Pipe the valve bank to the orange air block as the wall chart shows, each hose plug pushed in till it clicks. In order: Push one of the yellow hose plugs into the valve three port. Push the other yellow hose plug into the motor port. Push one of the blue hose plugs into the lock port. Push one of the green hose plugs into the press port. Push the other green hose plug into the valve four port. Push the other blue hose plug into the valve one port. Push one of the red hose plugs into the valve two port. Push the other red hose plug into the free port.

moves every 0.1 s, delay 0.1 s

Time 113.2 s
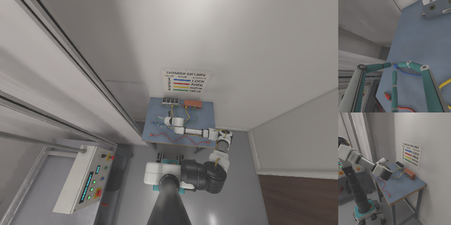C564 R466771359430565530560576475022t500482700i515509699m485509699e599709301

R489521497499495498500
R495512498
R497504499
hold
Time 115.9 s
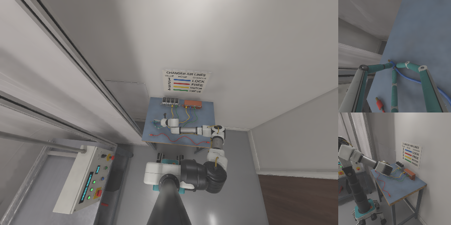C564 R458786358430566525563575478012t500486699i510506700m490505700e589709308

Rm503499500
Ri496499499m505499499
Ri495499499m507499498
Ri493499498m508499497
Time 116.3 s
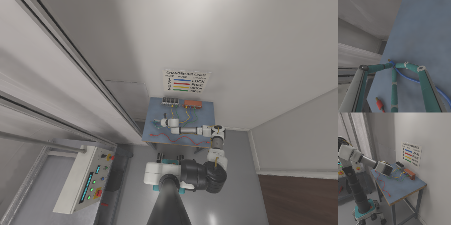C564 R458786358430566525563575478010t500486699i509504700m491504700e589709308

Ri492498498m508499497
Ri491498497m509499496
hold
hold
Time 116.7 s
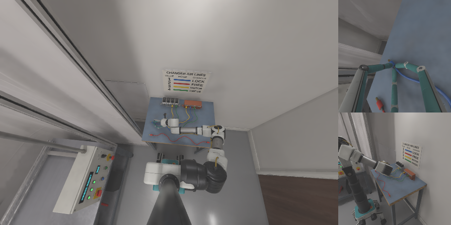C564 R458786358430566525563575478009t500486699i508504700m492504700e589709307

R499497499
R499493499
R499486500
R499480501
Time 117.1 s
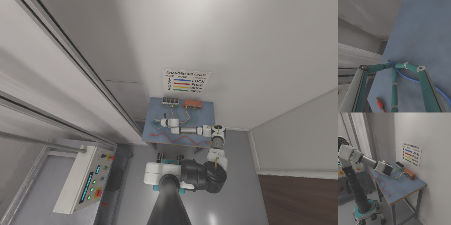C564 R458784358430566525563575478009t500486699i508504700m492504699e590709308

R500475502
R500473503
R500475504
R499480503
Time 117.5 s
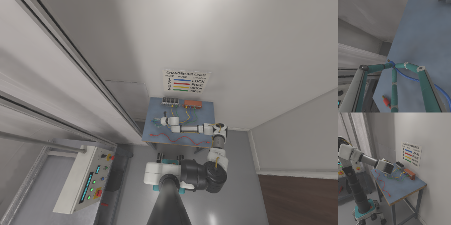C564 R458777359430566525563575478009t500486699i508504700m492504699e591704310

R499487502
hold
hold
hold
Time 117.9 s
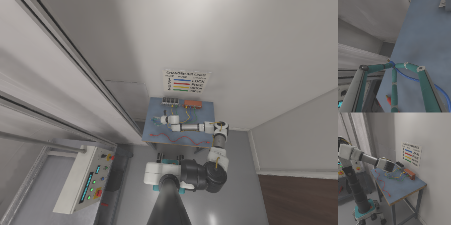C564 R458773360430566525563575478009t500486699i508504700m492504699e592701312

hold
R499498500501502501500
R500497501502505503500
R501495502503510506500
R503493504504515508500
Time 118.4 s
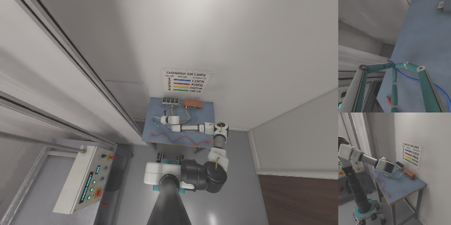C564 R459772360429565528561576477009t500486699i508504700m492504699e593702310

R505492505505518510500
R506492506506520510500
R507492506506521509500e492554444
R507493506506521508500e485551445
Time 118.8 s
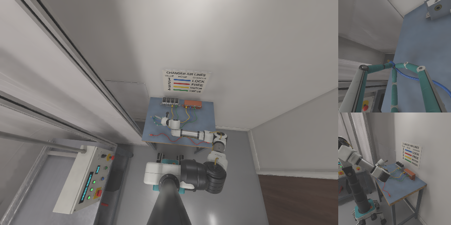C564 R460769364430556545547583470009t500486699i508504700m492504699e594718297

R507493507506522506500
R508494507506522505500
R509495507505523504500
R510496506505523503500
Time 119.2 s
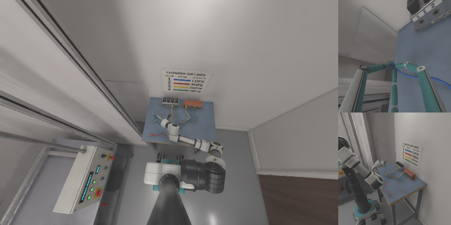C564 R464766368440548564533588465009t500486699i508504700m492504699e588733281

R510496506504523502500
R511497506503523501500
R511497507501523500500e463520474
R512498507500524500500
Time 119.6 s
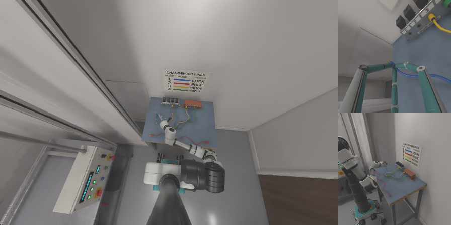C564 R469765371457544579521590461009t500486699i508504700m492504699e578743269

R511499508498523499500
R511500509497523499500
R511501512495522498500
R510503513492522498500
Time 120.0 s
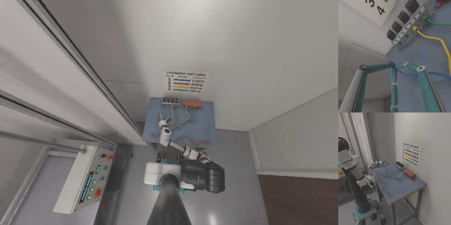C564 R475766375479546586511589455009t500486699i508504700m492504699e565748264

R508504516489520498500
R507507519486518499500
R506512527485515500500
R507518534485513500500
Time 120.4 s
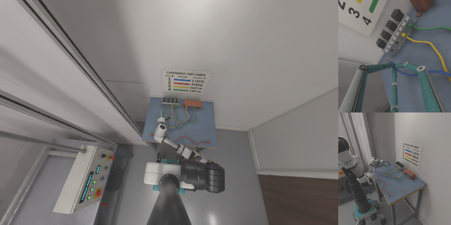C564 R480768381499557582501582443009t500486699i508504700m492504699e551748267

R506521538488509500500
R505521536492506500500
R503516528
R501510519
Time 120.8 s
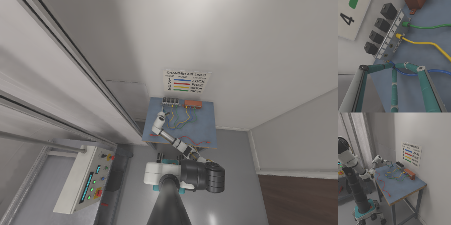C564 R483776392507567574494574433009t500486699i508504700m492504699e541744276

R500505509499500500500
hold
R499499500
hold
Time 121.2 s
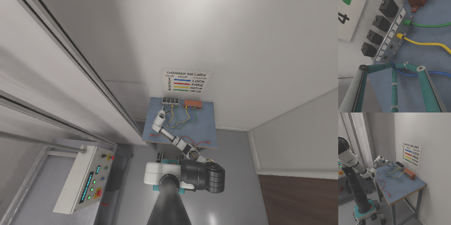C564 R483778395507568573494573432009t500486699i508504700m492504699e540743279

hold
R499498501501503500500
R499498503502505500500
R499498505503506500500
R499499505502505500500
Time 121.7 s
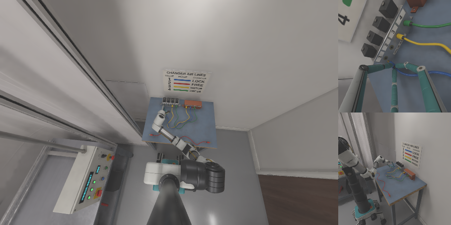C564 R483778396509568573492574433009t500486699i508504700m492504699e539743280

R500498505502504500500
R500498505
R499498505
R499499505
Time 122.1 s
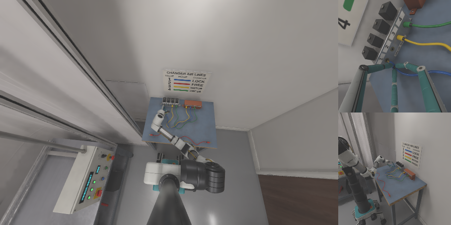C564 R484778398513566574488575435009t500486699i508504700m492504699e537742280

R499499505
R500499504
R499499502504499499500
R500501499508498498500
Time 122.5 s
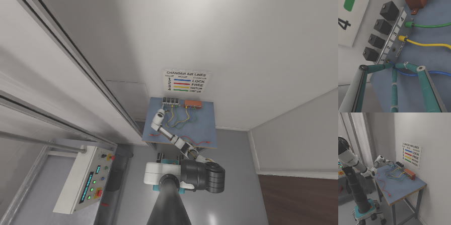C564 R484778400513566574488575435009t500486699i508504700m492504699e536741282

R500502498512498498500
R500502498515497498500
R500502499516497498500
R500503499517497498500
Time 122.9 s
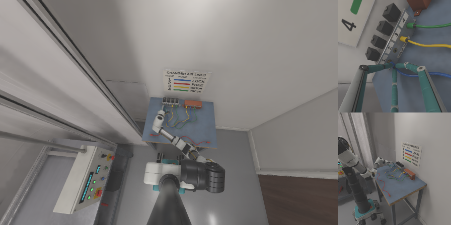C564 R484778400512557581491582443009t500486699i508505700m492505699e540743280

R500503500516497498500
R499504500516497498500
R500503501515498498500
R500502502513498498500i498499500m500498501
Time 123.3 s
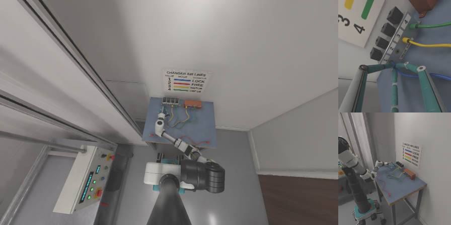C564 R484778401511541590495591459010t500486699i509505700m492506699e544744278

R500500506i497498499m500497501
R500498509i496497499m501496502
R500498512i494496498m504496501
R501498514i493495498m507496500
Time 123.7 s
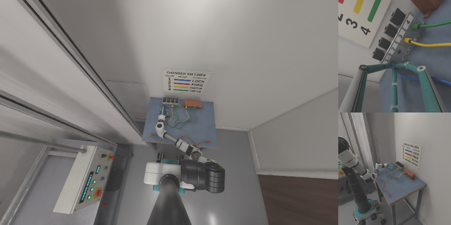C564 R484778402510531595497595469011t500486699i509505700m490505700e546744278

R502498514i492495497m509497497
R503497516501500500500
R503497517
R503497517i496500500m503502499
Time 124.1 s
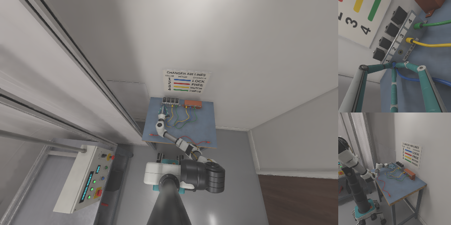C564 R484778405509531595497595469010t500486699i510504699m491504700e546743281

R502497515i493500500m504502499
Ri490499500m505502499
R502499514i488496500m507499499
R502499514i485493500m508496500
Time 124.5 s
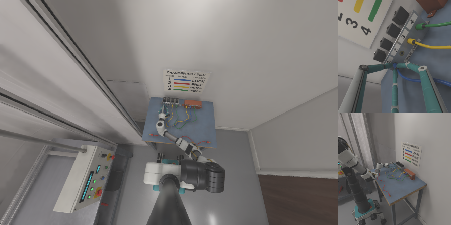C564 R484777407509531595497595469013t500486699i510508699m491507699e545743282

Ri486491499m510493500
R501500513
R501501505i494499495m504497499
R498503487i502509497m505503497
